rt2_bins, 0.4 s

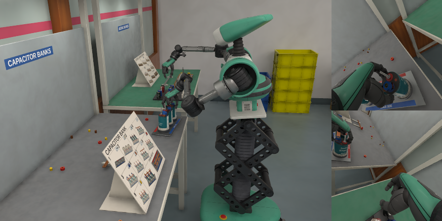R 524 -496 224, 1 0 -100, 76 65 1, 16, tips 15 25 124, 15 69 125, 6 44 74, -10 40 66, -21 39 59. L 447 -139 109, -1 0 -100, -99 -14 1, 51, tips 12 -14 124, 22 -83 125, 5 -77 125, -10 -43 56, -22 -42 51. Base. Camera 135 1675 784, 18 -92 -36, -98 -18 -3

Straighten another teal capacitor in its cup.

0 128 128 128 128 128 128 212 128 128 128 128 128 128 128 128 128 128 128 128 128 128 128 128 130 128 127 128 128 160 129 128 128 128 128 128 128 128 128 128 128 128 128 128 128 128 128 128
